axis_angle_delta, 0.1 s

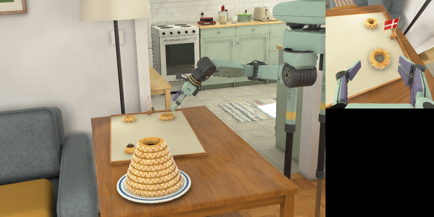R 587 -427 84, 43 -48 -77, -66 -75 10, 94. Base. Camera 1523 1100 614, -47 -83 -29, -86 51 -5

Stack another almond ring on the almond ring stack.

position: 0.4 -0.7 -0.8; rotation: 0.09 0.14 -0.99 0.4
base: 0.0 0.0 0.0
